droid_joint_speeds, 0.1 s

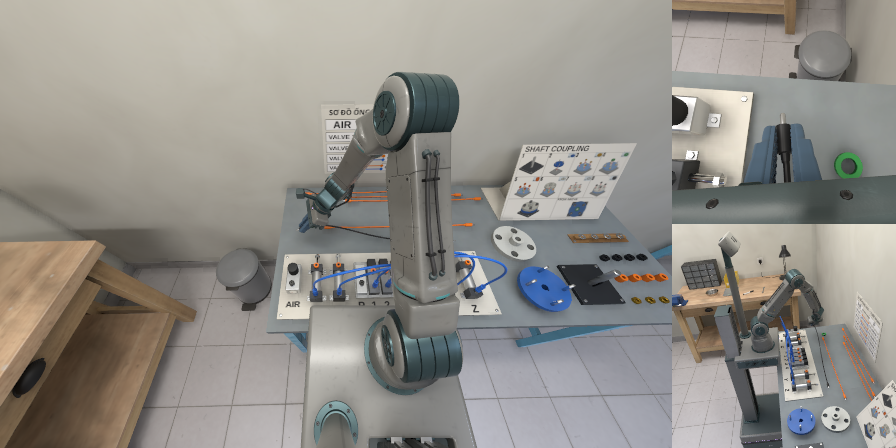R joints -6 38 15 119 57 31 46, 451 267 105, -9 57 -82, 98 18 2, 12. Torso joints 608. Base. Head 0 54. Camera -4 150 759, 58 0 -81, 0 -100 0

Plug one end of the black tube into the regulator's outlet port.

[-1.32, -0.04, -0.87, -0.65, -1.30, 0.33, 1.59, 1.00, 0.000, 0.000, 0.000, 0.00, 0.00, 0.00]
